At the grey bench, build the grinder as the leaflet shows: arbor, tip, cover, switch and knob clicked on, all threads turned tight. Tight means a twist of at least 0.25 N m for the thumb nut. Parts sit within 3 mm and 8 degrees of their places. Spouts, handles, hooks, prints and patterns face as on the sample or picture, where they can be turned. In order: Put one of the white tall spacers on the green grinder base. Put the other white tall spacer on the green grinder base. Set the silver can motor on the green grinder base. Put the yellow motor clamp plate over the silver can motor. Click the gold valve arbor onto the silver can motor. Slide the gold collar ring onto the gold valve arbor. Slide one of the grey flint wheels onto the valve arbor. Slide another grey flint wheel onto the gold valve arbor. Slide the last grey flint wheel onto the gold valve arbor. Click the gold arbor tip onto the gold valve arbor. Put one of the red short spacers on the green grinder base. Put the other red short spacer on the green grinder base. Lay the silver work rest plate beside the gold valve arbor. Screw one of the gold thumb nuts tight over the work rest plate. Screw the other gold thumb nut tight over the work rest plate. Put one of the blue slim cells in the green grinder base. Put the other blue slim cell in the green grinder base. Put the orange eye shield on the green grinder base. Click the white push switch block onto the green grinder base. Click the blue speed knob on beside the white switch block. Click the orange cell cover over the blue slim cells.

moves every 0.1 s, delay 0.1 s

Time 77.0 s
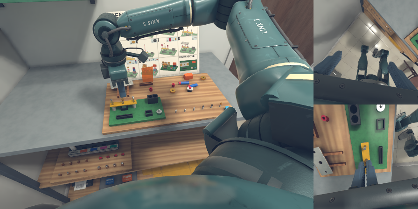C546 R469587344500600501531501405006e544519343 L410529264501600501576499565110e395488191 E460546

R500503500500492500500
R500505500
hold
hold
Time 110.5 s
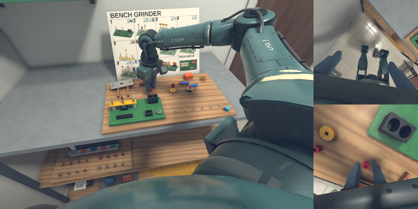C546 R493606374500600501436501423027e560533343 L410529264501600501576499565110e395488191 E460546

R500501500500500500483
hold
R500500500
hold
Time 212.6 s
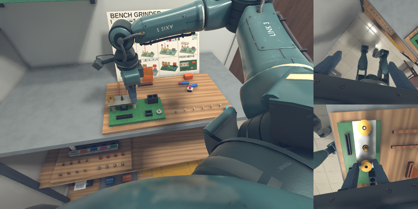C546 R478591345500600501461499592034e552521342 L410529264501600501576499565110e395488191 E460546

R500501500500447500500
R500500501500445500500e501502500
R500500500500445500500
R500500500500445500500
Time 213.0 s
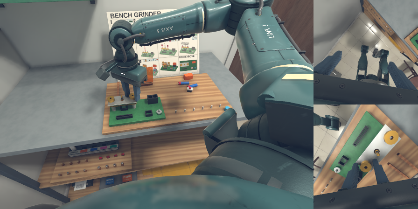C546 R477591345500600501408500540034e552522343 L410529264501600500576499565110e395488191 E460546

R500500500500445500500e501503501
R500500500500444500500
R500500500500445500500
R500500500499445500500e501502500
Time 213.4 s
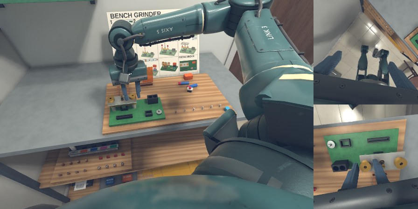C546 R477591345500600501409500460034e552524343 L410529264501600501576499565110e395488191 E460546

R500500500499445500500
R500500500500445500500
R501500500500445501500e502501500
R500500500500445501500
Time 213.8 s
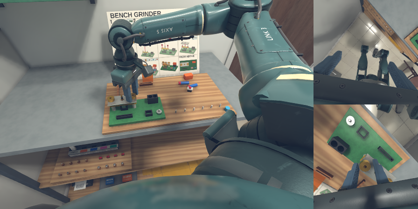C546 R477591345500600500467501405034e552525343 L410529264501600501576499565110e395488191 E460546

R500500500500445500500
R500500500500445500500
R500500501500445500500
R500500500500445500500e500500500
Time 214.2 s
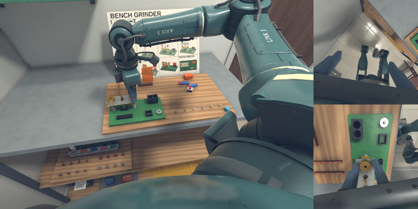C546 R478591345500600500547500412034e553527343 L410529264501600501576499565110e395488191 E460546

R500500500500446500500
R500500500500445500500
R500500500500445500500
R500500500500445500500e500500500
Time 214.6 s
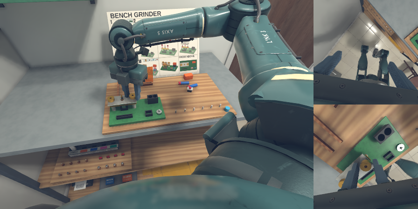C546 R478591345500600501597500475034e553527344 L410529264501600501576499565110e395488191 E460546

R500500500500445500500
R499500500500445500500
R500500500500445500500
R500500500500449500500e500500500
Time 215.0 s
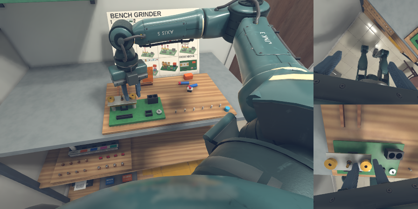C546 R477591345500600501585500553034e553528344 L410529264501600501576499565110e395488191 E460546

R500500500500468500500
R500500500500488500500
hold
R500500500500500500467
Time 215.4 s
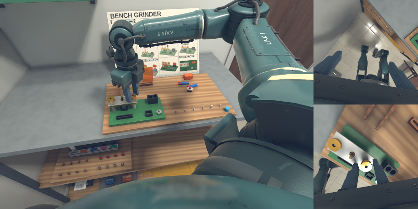C546 R477591345500600501549500587034e553529344 L410529264501600501576499565110e395488191 E460546

hold
hold
hold
R500500500500501500500
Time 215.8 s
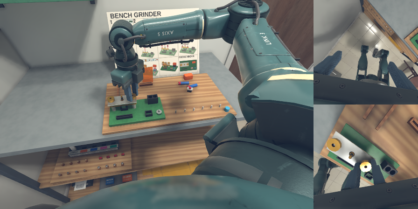C546 R478591345500600501549499587025e553529344 L410529264501600500576499565110e395488191 E460546

R500500500500508500500
R500501499500518500500
R500501499500534500500
R500501499500548500500
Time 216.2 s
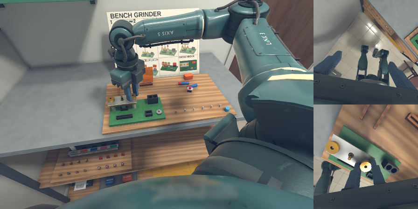C546 R478591345500600501560499580025e553529344 L410529264501600500576499565110e395488191 E460546

R500501499500554500500e499496499
R500501499500555500500
R499501499500555500500
R499501499500555500500
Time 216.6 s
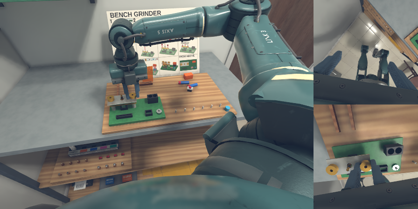C546 R478590345500600501599500517025e553527343 L410528264501600500576499565110e395488191 E460546

R499501499500555500500e500497500
R499501499500555500500
R499501499500555500500
R499501499500555500500e499498500
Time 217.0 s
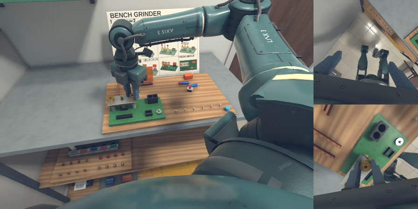C546 R478590345500600501580500440025e552527343 L410529264501600501576499565110e395488191 E460546

R499501499500555500500
R499501499500556500500
R499501499500555500500e499495499
R499501499500555500500
